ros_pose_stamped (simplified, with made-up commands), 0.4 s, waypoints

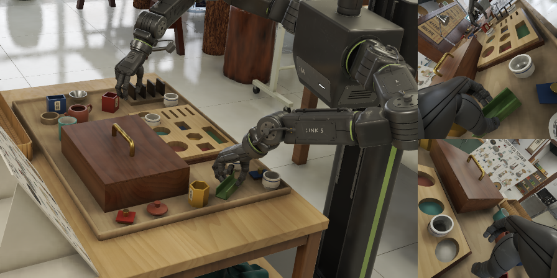R 579 -209 892, 0 -1 -100, 80 60 -1, 47, tips 13 10 105, 20 69 105, 5 69 105, -9 34 54, -18 33 49. L 431 212 836, 0 0 -100, -68 73 -1, 26, tips 13 -20 104, 19 -59 106, 5 -59 105, -8 -33 51, -18 -33 46. Base. Camera 978 1397 1614, -33 -82 -46, -94 33 9
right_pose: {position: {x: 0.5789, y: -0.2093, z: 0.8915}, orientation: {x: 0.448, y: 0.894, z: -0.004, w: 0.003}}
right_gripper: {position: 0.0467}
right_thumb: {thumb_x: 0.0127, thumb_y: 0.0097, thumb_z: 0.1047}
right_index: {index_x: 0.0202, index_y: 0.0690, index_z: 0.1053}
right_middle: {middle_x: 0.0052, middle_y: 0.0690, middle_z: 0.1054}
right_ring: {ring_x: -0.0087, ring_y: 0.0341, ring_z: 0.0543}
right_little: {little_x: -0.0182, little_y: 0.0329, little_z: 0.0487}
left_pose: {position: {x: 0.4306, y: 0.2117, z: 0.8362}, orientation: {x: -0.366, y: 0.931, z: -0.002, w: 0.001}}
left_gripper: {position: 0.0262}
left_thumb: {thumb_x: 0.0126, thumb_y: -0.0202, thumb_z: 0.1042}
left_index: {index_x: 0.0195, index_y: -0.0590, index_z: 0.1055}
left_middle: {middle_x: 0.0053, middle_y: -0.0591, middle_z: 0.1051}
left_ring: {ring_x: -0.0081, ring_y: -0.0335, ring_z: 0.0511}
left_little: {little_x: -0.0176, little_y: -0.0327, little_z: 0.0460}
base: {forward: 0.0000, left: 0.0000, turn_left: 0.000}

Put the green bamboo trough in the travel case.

right_pose: {position: {x: 0.6191, y: -0.2754, z: 0.8910}, orientation: {x: 0.328, y: 0.945, z: 0.001, w: 0.000}}
right_gripper: {position: 0.0470}
right_index: {index_x: 0.0202, index_y: 0.0689, index_z: 0.1053}
right_middle: {middle_x: 0.0052, middle_y: 0.0690, middle_z: 0.1055}
right_ring: {ring_x: -0.0086, ring_y: 0.0339, ring_z: 0.0556}
right_little: {little_x: -0.0173, little_y: 0.0330, little_z: 0.0499}
left_pose: {position: {x: 0.4353, y: 0.1822, z: 0.8703}, orientation: {x: -0.417, y: 0.909, z: -0.002, w: 0.001}}
left_gripper: {position: 0.0116}
left_thumb: {thumb_x: 0.0129, thumb_y: -0.0277, thumb_z: 0.1028}
left_index: {index_x: 0.0198, index_y: -0.0559, index_z: 0.1044}
left_middle: {middle_x: 0.0052, middle_y: -0.0558, middle_z: 0.1044}
left_ring: {ring_x: -0.0081, ring_y: -0.0340, ring_z: 0.0486}
left_little: {little_x: -0.0177, little_y: -0.0341, little_z: 0.0435}
